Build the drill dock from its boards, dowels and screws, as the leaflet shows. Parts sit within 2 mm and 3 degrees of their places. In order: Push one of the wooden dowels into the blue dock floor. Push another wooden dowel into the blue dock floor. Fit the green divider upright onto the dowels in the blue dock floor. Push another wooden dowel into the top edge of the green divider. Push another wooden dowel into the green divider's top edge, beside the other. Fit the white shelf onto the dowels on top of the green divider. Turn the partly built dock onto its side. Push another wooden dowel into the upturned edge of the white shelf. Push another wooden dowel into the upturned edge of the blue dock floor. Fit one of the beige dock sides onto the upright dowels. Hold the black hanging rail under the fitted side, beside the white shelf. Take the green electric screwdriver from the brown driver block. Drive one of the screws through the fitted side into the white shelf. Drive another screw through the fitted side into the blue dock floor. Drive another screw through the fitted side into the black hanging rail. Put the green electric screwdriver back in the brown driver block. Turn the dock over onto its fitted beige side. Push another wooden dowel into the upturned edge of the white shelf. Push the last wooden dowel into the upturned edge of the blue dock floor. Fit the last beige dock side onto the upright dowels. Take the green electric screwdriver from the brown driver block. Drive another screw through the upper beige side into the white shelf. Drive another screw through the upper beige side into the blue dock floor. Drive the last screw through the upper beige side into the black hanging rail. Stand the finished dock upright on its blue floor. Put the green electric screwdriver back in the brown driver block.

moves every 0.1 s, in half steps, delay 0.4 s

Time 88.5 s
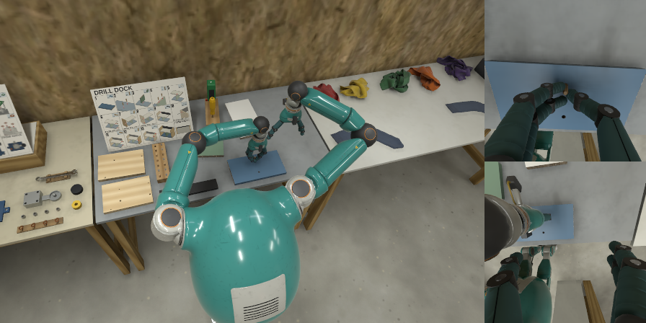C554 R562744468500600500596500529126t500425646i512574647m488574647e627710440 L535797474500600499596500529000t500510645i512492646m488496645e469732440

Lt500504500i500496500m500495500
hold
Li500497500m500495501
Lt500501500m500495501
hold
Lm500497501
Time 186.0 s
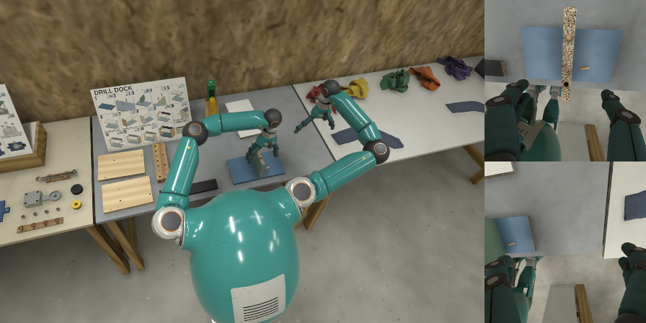C554 R598755487498600499596502527126t500412638i512587638m488587639e638717426 L540769456495600497596505528118t500569648i512434649m488433649e472713436

R527500545 L507496507497530500500t500489500i500511500m500511500
R533500556 L510496507496538499500t500492500i500511500m500511500
R533502556 L512496508496542499500i500511500m500511500
R531502552 L512496508497544500500t500495500i500511500m500511500
R525500541 L510496507497542500500t500494499i500511498m500511498
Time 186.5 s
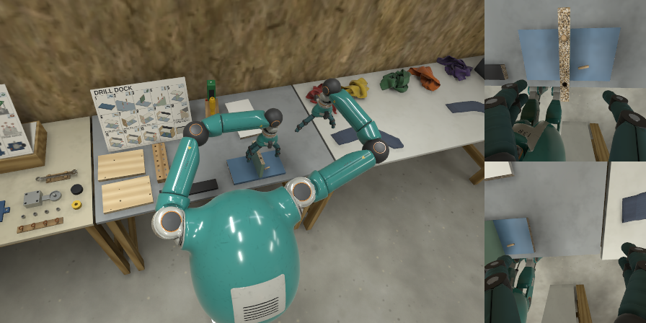C554 R600755490498600499596502527126t500412638i512587638m488587639e637716427 L541769457495600496598506521111t500565646i512437647m488437647e473713436

R519498530 L510498507497540500500t500493499i500511494m500512494
R509498516 L510498507497538500500t500492500i500512489m500512489
R503500505 L509500505496534499500t500492498i500513486m500513486
L509502505496534499500t500491495i500511489m500511489
R500500500501500499500 L509506505497536500500t500491492i500510494m500510494
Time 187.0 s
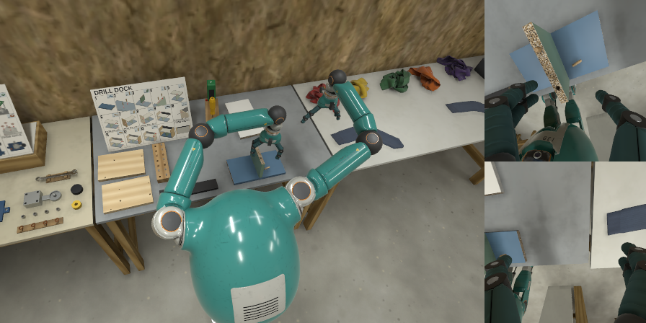C554 R608756504498600498596503527126t500412638i512587638m488587639e632714435 L544768459494600495598505482085t500555646i512452647m488452646e478715435

L510506507497540500500t500490488i500509498m500509498
L512506508497542500500t500488489i500512500m500511500
L512508508497542500500t500490492i500505500m500505500
L512508508496542499500t500493496i500505500m500505500
L509508508496540499500t500495499i500503500m500503500
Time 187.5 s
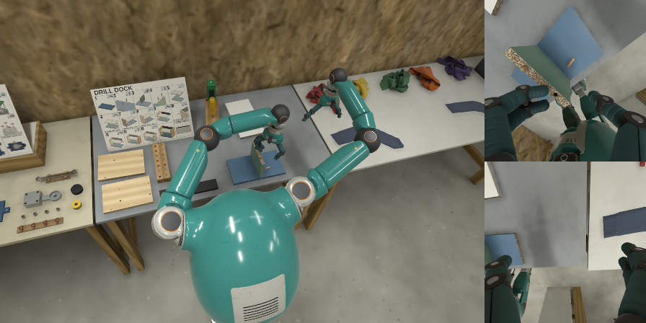C554 R609755506498600499596502527126t500412638i512587638m488587639e631714436 L546768460492600494586504449053t500541641i512471631m488472631e482717434

L507508507497538500500t500495500m500503500
L509514505497534500500t500493500
L509526505497530500500t500494500
L506552505500520500500t500495500
L503574503500510500500t500500499i500501500m500501500
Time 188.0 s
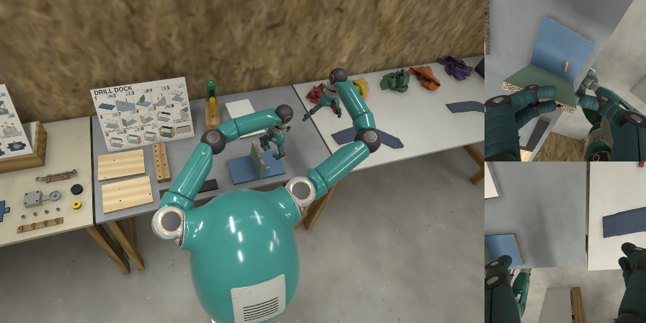C554 R609755506499600499596501527126t500412638i512587638m488587639e631714436 L549770462490599494560501420029t500527629i512481631m488481631e488720432

L501582499t500499499i500503499m500503499
L500578500500502500500i500501500m500501500
L500564500t500497499i500502499m500502499
L500546500t500498501i500499500m500499500
L500524500
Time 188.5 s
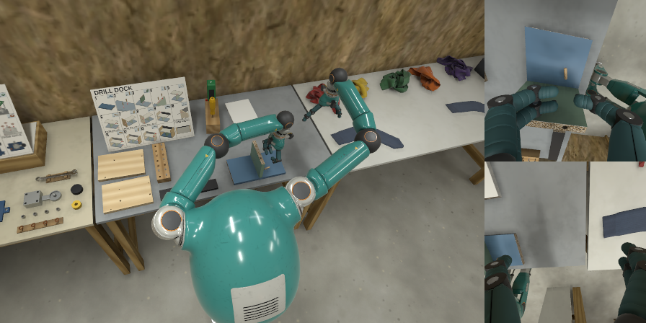C554 R609755506499600499596502527126t500412638i512587638m488587639e631714436 L551781464488599495540500408020t500520629i512483631m488483631e491726432

hold
L500500500
Li500499500
hold
hold
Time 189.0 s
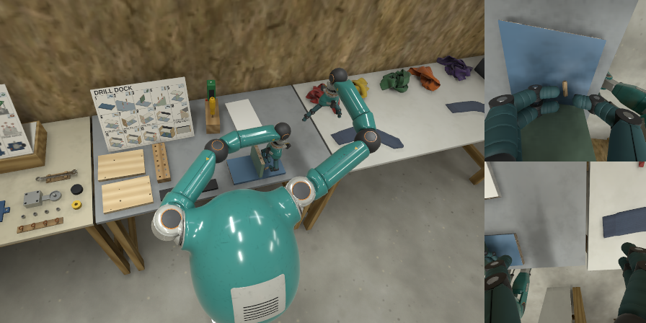C554 R609755506499600499596502527126t500412638i512587638m488587639e631714436 L550796464488599495539500408017t500518629i512484630m488484630e490734433

L499506499500498500500
L497514497500496500500
L494522497500492500500
L493526499499492499500
L496522499499494499500
L497514500500496500500
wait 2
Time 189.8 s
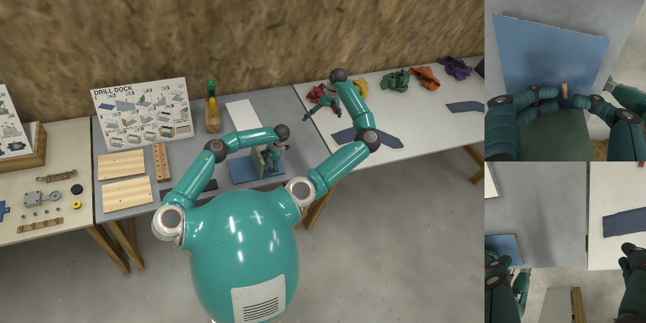C554 R609755506499600499596502527126t500412638i512587638m488587639e631714436 L550799463488599495542500409018t500518630i512483630m488484630e489736434

hold
hold
L500502500
hold
L500504500
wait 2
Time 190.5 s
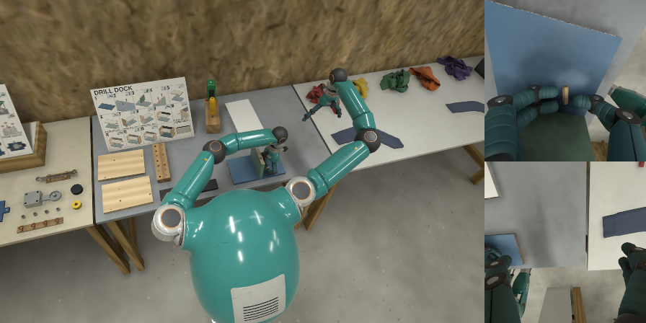C554 R609755506499600499596502527126t500412638i512587638m488587639e631714436 L549803463489599494545500411018t500518630i512483630m488484630e488738434

L500504497
Li500500501
L500502500
Li500499502
hold
Lt500495500i500504501m500505500
